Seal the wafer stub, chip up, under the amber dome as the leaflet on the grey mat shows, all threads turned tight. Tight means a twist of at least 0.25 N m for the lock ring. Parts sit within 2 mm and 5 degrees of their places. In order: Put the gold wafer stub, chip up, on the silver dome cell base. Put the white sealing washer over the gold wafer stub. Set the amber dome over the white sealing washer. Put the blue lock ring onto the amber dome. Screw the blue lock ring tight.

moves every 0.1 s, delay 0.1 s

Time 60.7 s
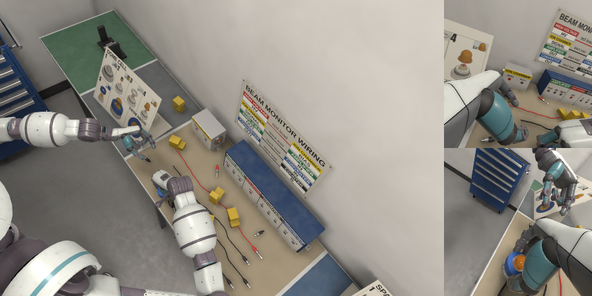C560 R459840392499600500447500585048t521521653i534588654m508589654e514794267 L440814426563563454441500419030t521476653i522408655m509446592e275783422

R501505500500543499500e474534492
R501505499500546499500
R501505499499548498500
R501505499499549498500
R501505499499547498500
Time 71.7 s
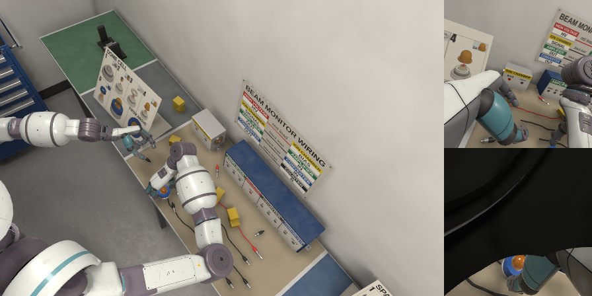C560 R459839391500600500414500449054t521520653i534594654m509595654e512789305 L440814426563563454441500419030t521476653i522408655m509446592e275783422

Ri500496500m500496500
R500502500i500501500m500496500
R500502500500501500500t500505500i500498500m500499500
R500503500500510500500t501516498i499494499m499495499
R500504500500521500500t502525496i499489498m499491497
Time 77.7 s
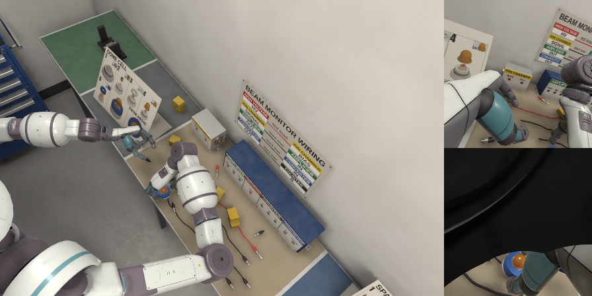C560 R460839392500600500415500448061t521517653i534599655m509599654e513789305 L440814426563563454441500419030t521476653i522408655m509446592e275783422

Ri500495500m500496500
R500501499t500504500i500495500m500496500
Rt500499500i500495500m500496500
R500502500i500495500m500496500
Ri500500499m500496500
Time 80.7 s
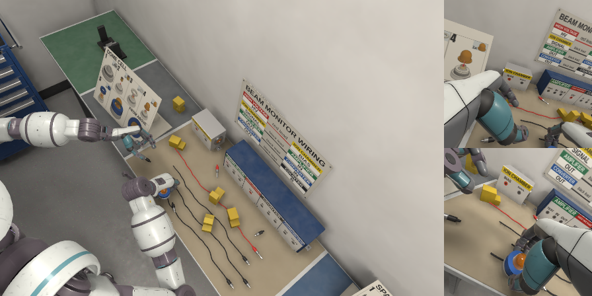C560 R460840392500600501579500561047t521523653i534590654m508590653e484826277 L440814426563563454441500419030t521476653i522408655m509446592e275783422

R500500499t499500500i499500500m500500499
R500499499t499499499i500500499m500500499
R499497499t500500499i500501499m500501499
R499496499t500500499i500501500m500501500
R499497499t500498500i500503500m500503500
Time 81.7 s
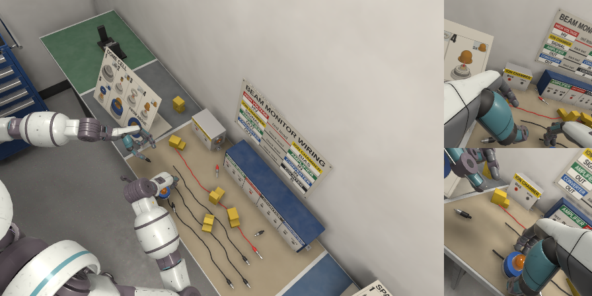C560 R459839391501600499563500577062t521516653i534599655m509599654e489822274 L440814426563563454441500419030t521476653i522408655m509446592e275783422

R502500500501451502500
R502500500501451503500
R501500500501453503500
R502499501501456503500
R502499501501458503500
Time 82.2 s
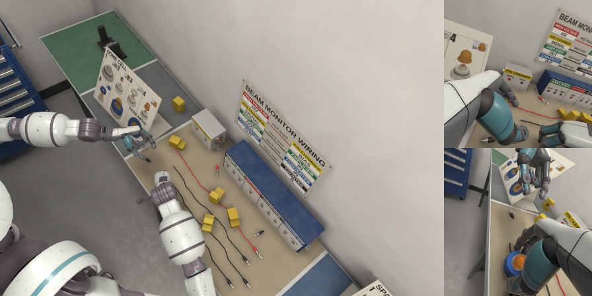C560 R459839391502600499479502598061t521517653i534599655m509599655e510800264 L440814426563563454441500419030t521476653i522408655m509446592e275783422

R501499500500459503500
R501500500500458502500
R501500501500457502500
R500500501499455502500
R500500502499453502500
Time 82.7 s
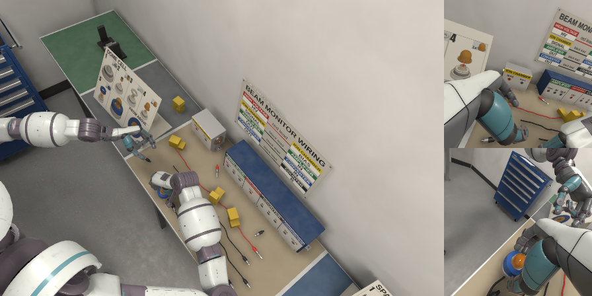C560 R460839391501600500415501553061t521517653i534599655m509599655e517790272 L440814426563563454441500419030t521476653i522408655m509446592e275783422

R500500502499451501500
R499500501499450501500
R499499501498452500500
R500499501498460500500
R500499501499470499500
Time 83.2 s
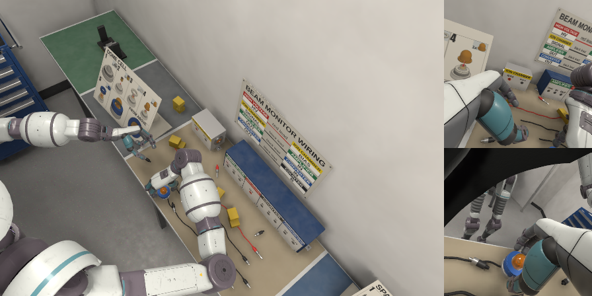C560 R460839391500600501406500467061t521517653i534599655m509599655e515789297 L440814426563563454442500419030t521476653i522408655m509446592e275783422

R500500500499483499500
hold
R500500500
hold
Rt500503500i500498500m500498500
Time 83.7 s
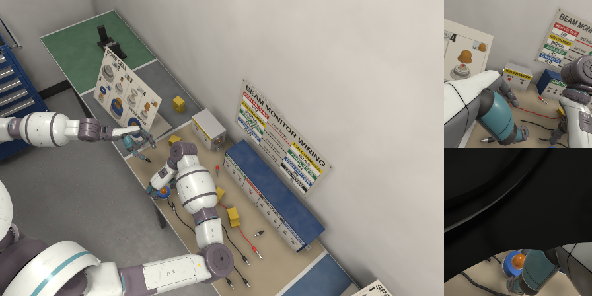C560 R460839391500600500415500448061t521517653i534599655m509599655e513788305 L440814426563563454441500419030t521476653i522408655m509446592e275783422

R499501500t500506500i500495500m500495500
R498502499i500494500m500495500
Rt500505500i500494500m500495500
R499501499t500499500i500494500m500495500
R500502499i500499500m500495500
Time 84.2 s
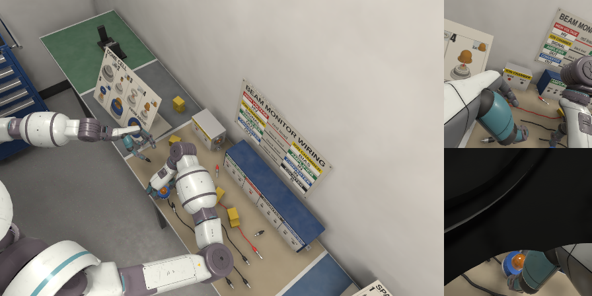C560 R459839391500600500415500448051t521522653i534593655m509593655e513789306 L440814426563563454441500419030t521476653i522408655m509446592e275783422

Rt501505499i499497499m500498499
R500502500t501517497i499493498m500495498
R500502501500502500500t502526495i499488498m499491497
R500503500500511500500t502527495i499488498m499490497
R500505500500523500500t502527494i498486497m499489497
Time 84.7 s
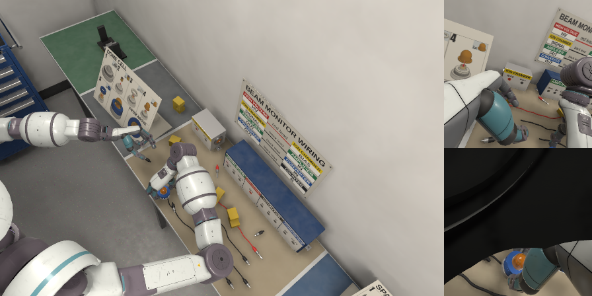C560 R459840391500600499413500451047t521523653i534591654m509591654e513789305 L440814426563563454441500419030t521476653i522408655m509446592e275783422

R500507500500536500500m500488497
R500507500500545500500
R500507500501549500500e508503449
R501507500501550500500
R501507500501548500500
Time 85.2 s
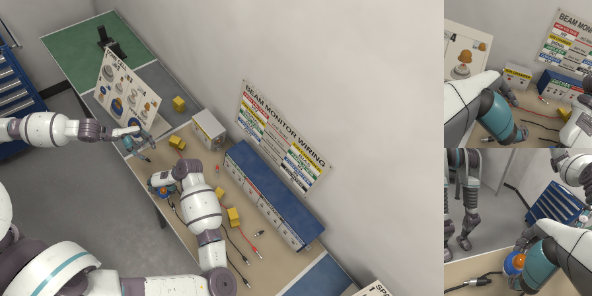C560 R459840391501600499403501524046t521523653i534590654m509590653e516791287 L440814426563563454441499419030t521476653i522408655m509446592e275783422

R501507500501546500500
R501507500501544500500
R501507500501542499500
R501507500501541499500
R501507500501541499500
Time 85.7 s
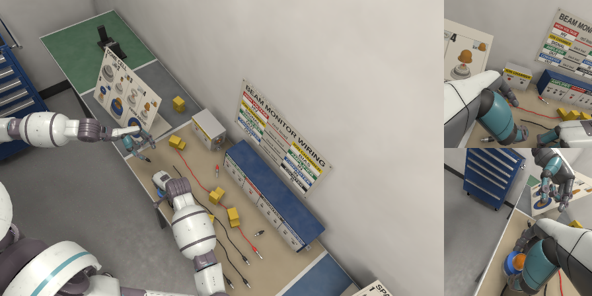C560 R459840391500600499453501588047t521523653i534590654m509590653e516792267 L440814426563563454441500419030t521476653i522408655m509446592e275783422

R501507500500542499500e475533491
R501507500500546499500
R501507500500549499500
R500507500499550498500
R500507500498548498500
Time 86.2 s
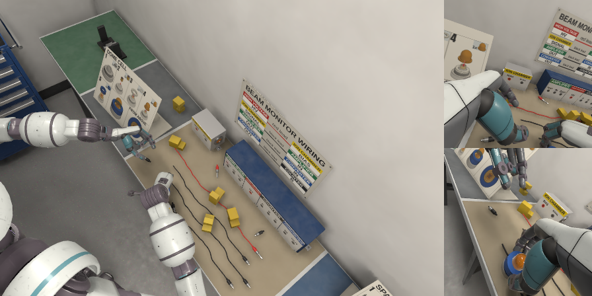C560 R459840391498600500535500594047t521523653i534590654m509590653e502809264 L440814426563563454441500419030t521476653i522408655m509446592e275783422

R500507500499541498500
R500507500499531498500e470523525
R500507500498517498500e484511516
hold
hold
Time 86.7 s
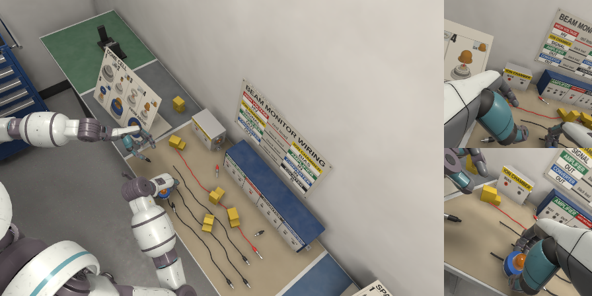C560 R459840391500600501580500561047t520523653i534590654m509590653e485825276 L440813426563563454441500419030t521476653i522408655m509446592e275783422

R500506500t504526495i499488498
R500505500t502512498i499494499m500495499
R501503500t500499500i499500500m500499500
R500502500i500501500m500501500
R500500500i500501500
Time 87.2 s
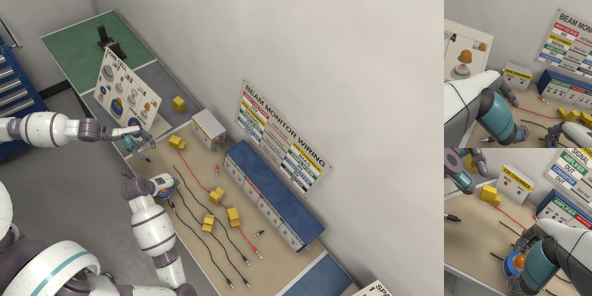C560 R459840392500600500579500561049t520521653i534590654m509590654e484825277 L440814426563563454441500419030t521476653i522408655m509446592e275783422

R500498499t500501500i500501500m500501500
R499497499t500499500i500501500m500501500
R498497499t500495500i500506500m500506500
R498498499500498500500t501495500i500507500m500508500
R499499499500490500500t501498500
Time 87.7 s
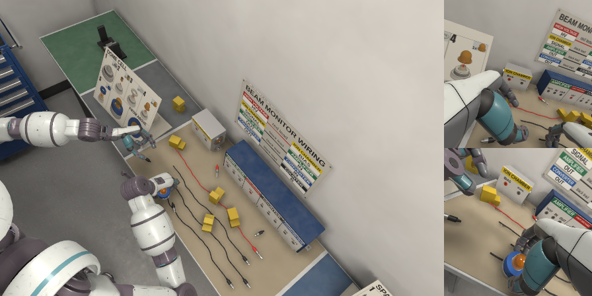C560 R459839391500600500579500561057t520518653i534595654m509595654e484825278 L440813426563563454441500419030t521476653i522408655m509446592e275783422

R501501499500479501500t501500500m500502500
R502501499500465501500e535471472
R501501499500455501500
R501500500501451502500i500500501
R501500500501451503500
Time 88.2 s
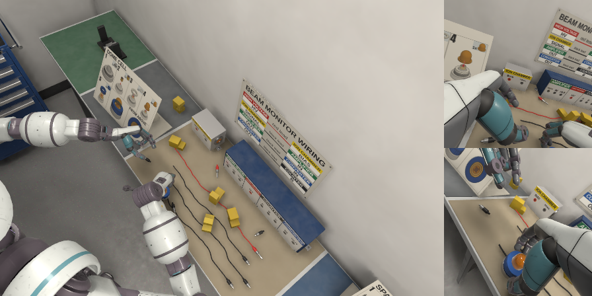C560 R459839391502600498532501595062t521517653i534599654m509599654e498814268 L440813426563563454441500419030t521476653i522408655m509446592e275783422

R501499500501454503500
R502500500501456503500
R502500501501457503500
R501500501500459503500
R501500500500459502500
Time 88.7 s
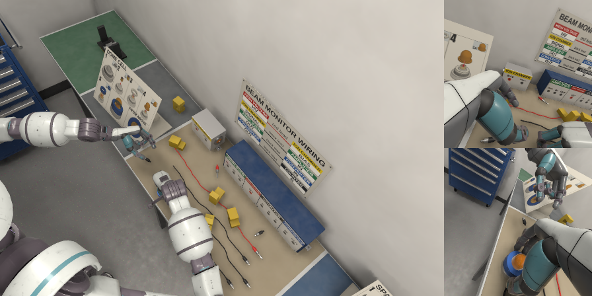C560 R459839391502600499450501587062t521517653i534599655m509599654e514794265 L440814426563563454442500419030t521476653i522408655m509446592e275783422

R500500501500458502500
R500500501499457502500
R500500501499454502500
R500500501499451501500
R499500501499450501500
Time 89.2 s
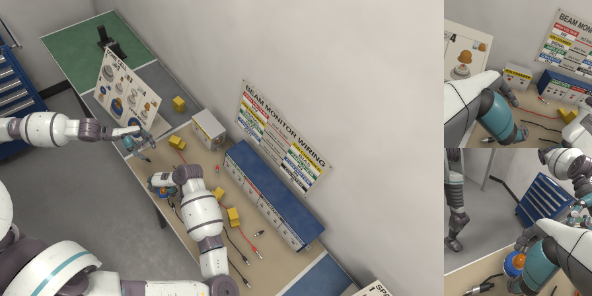C560 R459839391500600501402500522062t521517653i534599655m509599654e517789280 L440814426563563454442500419030t521476653i522408655m509446592e275783422

R499500501498452500500
R499500501498459500500
R499499501499468500500
R500500500499482499500
R500500500
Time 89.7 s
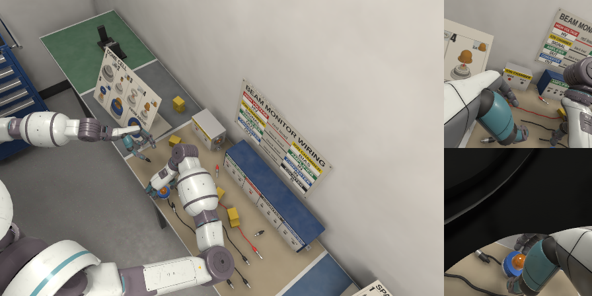C560 R459839391499600501413500450062t521517653i534599655m509599654e513789303 L440814426563563454442500419030t521476653i522408655m509446592e275783422

hold
hold
R499501500t501502501i500498500m500499501
R498501500t501505501i500495500m500496501
R498501499i500494499
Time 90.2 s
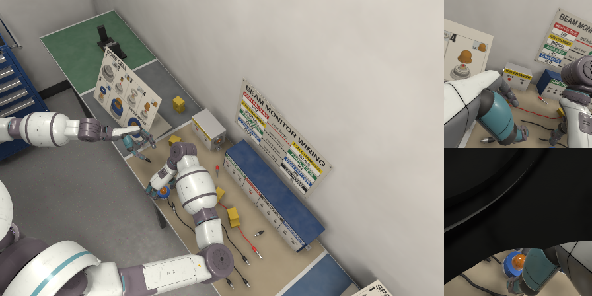C560 R459839391500600500414500449060t521518653i534598655m509598654e513788305 L440814426563563454441500419030t521476653i522408655m509446592e275783422

R499501499t500505500i500494500m500495500
R500502500t500499500i500494500m500494500
hold
R500502500i499500500m500494500
R500502500500501500500t501507499i499497499m500498499
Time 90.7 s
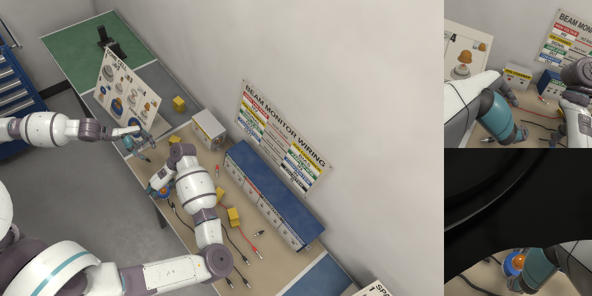C560 R459840391500600499414500449052t521519654i534591655m509591655e513789305 L440814426563563454441500419030t521476653i522408655m509446592e275783422

R501503500500510500500t501518497i499493498m500495498
R501505500500521500500t502527495i499488498m500491497
R500506500500534500500t502527494i499487497m500489496e507504466
R500506500500545500500t502527495i499485498m500488497e508503455
R500506499500549500500
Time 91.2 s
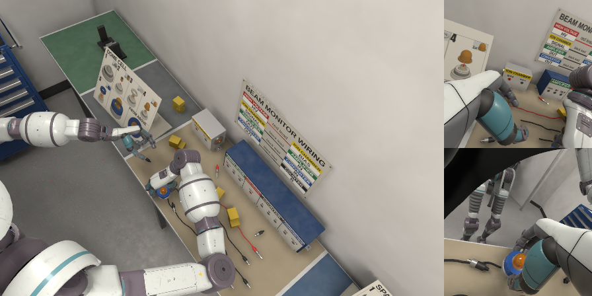C560 R459841391501600499401501485047t521522653i534590654m509590654e514790297 L440814426563563454441500419030t521476653i522408655m509446592e275783422

R501506499501549500500i498486498
R501507499501548500500t504527494i498487497m499489497
R501507499501546500500
R501506499501544500500
R501506499501542499500
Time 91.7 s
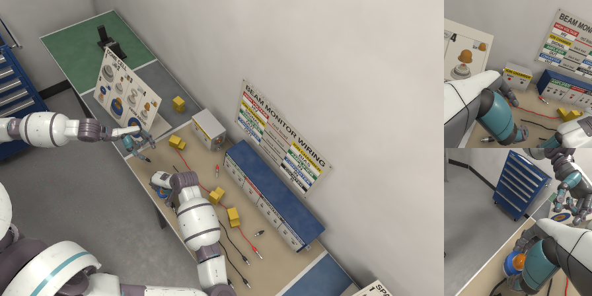C560 R459841391500600499427501568047t520522653i534590654m509589654e517790273 L440814426563563454441500419030t521476653i522408655m509446592e275783422

R501506499501541499500
R501506499500542499500
R500506499500542499500
R500507499500545499500
R500507499499548498500
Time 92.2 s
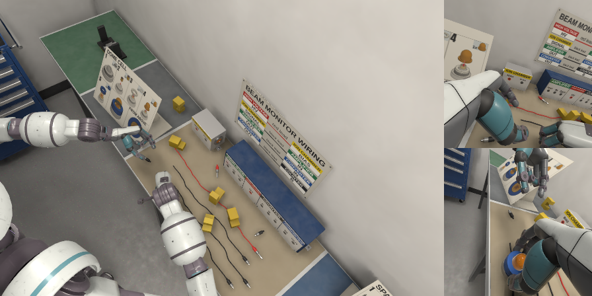C560 R459840391499600500497500600047t521522653i534590654m509589654e511798263 L440814426563563454441500419030t521476653i522408655m509446592e275783422

R499506499499549498500
R499506499499549498500
R499506499499542498500
R499506499498532498500
R499506499498518498500
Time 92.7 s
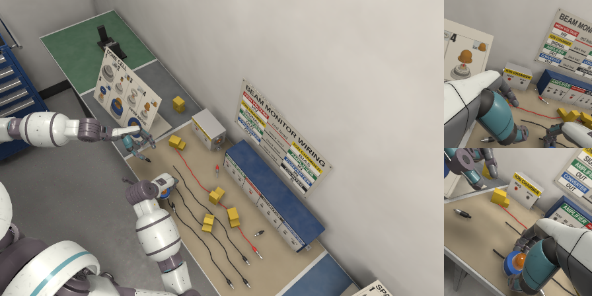C560 R459840391499600501573500569047t521522653i534590654m509589654e490821272 L440814426563563454441500419030t521476653i522408655m509446592e275783422

R499506500498506499500
hold
R499506499
Rt502520496i499490498m500491498
R499504500t500507499i499496499m500497499
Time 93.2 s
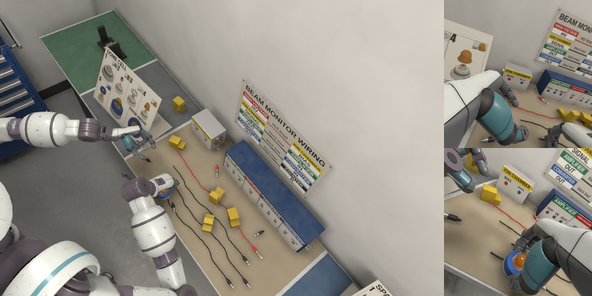C560 R459840391500600500579500561047t521522653i534590654m509590654e485825277 L440814426563563454441500419030t521476653i522408655m509446592e275783422

R499502500t500499500i499500500m499500500
R499501499i500501500m500501500
R500499499t500499500
R499498499i500501500m500501500
R499497499t500497500i500502500m500502500
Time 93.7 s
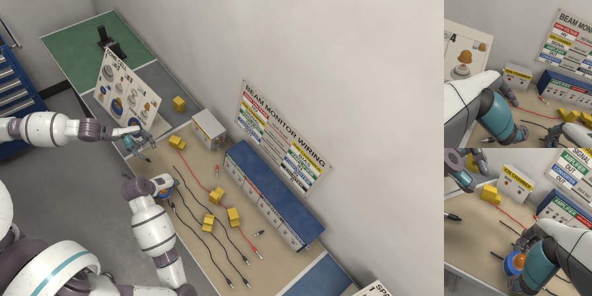C560 R459840391500600500579500561052t521520653i534592654m509592654e485825277 L440814426563563454441500419030t521476653i522408655m509446592e275783422

R499497499t500495500i500507500m500507500
R499498499500499500500t501496500i500507500m501507500
R499499499500490500500t501499500i500504500m501505500
R500500500500479500500
R501501500500466501500e535472473
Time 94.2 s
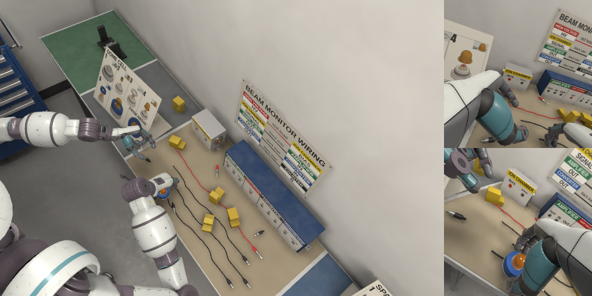C560 R459839391501600499572500569063t521516653i534599654m509599654e486824276 L440814426563563454441500419030t521476653i522408655m509446592e275783422

R502501500500456501500
R502500499501452502500
R501500500501452503500
R501500500501454503500
R501500500501456503500
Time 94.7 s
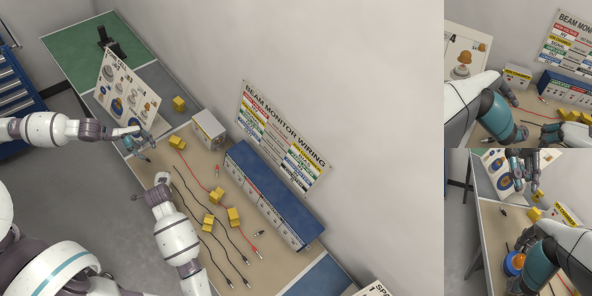C560 R459839391502600499498501600062t521517653i534599654m509599654e506805264 L440813426563563454441500419030t521476653i522408655m509446592e275783422

R501500501500458503500
R501500501500459503500
R501500501500462502500
R500500501500466502500
R499500501500474502500
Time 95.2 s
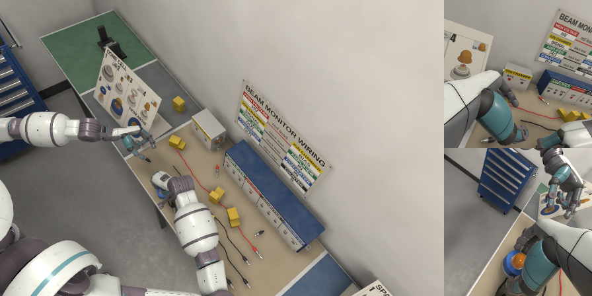C560 R459839391502600500430501571062t521517653i534599654m509599654e517790268 L440814426563563454442500419030t521476653i522408655m509446592e275783422

R500500500500486502500
hold
hold
R499501500t500502500i499499500 L506489498499499497500
R498501501499500500500t500506500i499495500m500496500 L512477497496498494500
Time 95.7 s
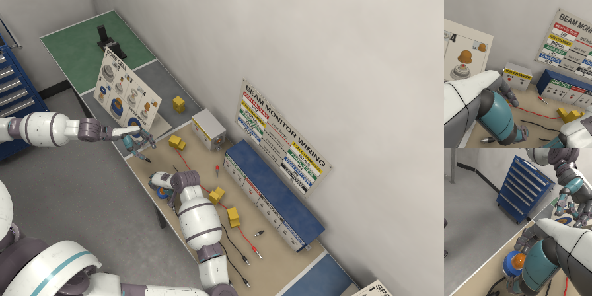C560 R459839391500600500418500557062t521517653i534599654m509599654e518789273 L440813426563563454442500419030t521476653i522408655m509446592e275783422

R498502501 L518469495494497492500e512509500
Rt500505500i500495500m500496500 L523465494493496490500e517515499
R500502499t500499500i500496500m500496500 L527466494492495488500e521522495
Ri500496500m500496500 L528469496492495487500
R500501500i500501500m500496500 L528471499492495486500
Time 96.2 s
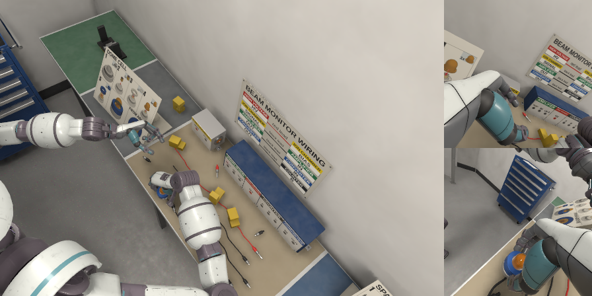C560 R459840391500600499418500557053t521521653i533593654m509594654e517790274 L453795424576544453448500415030t521476653i522408655m509446592e282790422

R500502500500502500500t500505500i500499500m500499500 L526477501492494485500
R500503500500511500500t501516498i500494499m499496499 L524481502493495486500
R500504500500521499500t502525496i499489498m499491498 L520485501495496489500
R500505499500530499500t502525495i499488498m499489497 L511491500497497494500
R500506499500537499500t503526495i498486498m500488497
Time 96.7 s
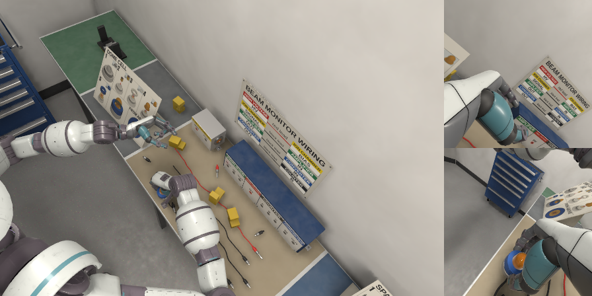C560 R459841391500600499432501574047t521523653i534591654m508591654e517790270 L466782424587520455454500411030t521476653i522408655m509446592e296806414

R500506500500541499500 L500501500
R500506500500542499500
R500506499500543499500
R500506499500546499500
R500506500500549498500
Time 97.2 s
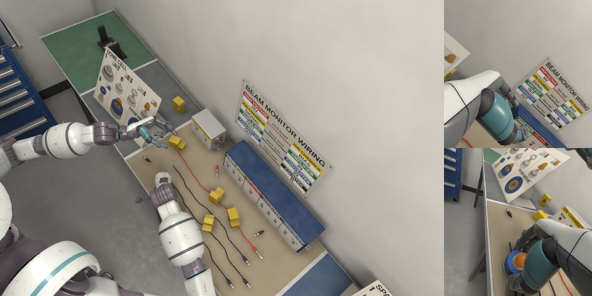C560 R459841391499600499504501600047t520523653i534591654m509590654e510800263 L466782424588519456455500411030t521476653i522408655m509446592e298808413

R500506500499549498500
R500506500499546498500
R500506500498539497500
R500506499498528498500
R500506499498514498500
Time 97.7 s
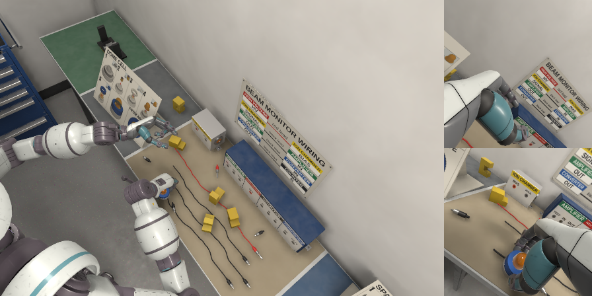C560 R459841391499600500575501566047t519523653i534590654m509591654e489822273 L466782424588519456455500411030t521476653i522408655m509446592e298808413

hold
R501506499499501499500
hold
hold
hold
hold
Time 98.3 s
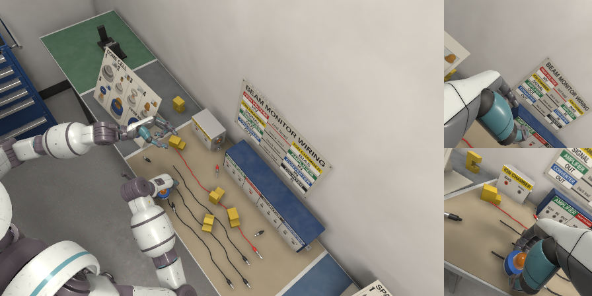C560 R459841391500600500580500561047t519523653i534590654m509591654e485825277 L466782424588519456455500411030t521476653i522408655m509446592e298808413

L501500501
L502500501
hold
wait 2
R500503499 L500499501t500502500i500498500
R499498499499500500500 Lt500505500i500495500
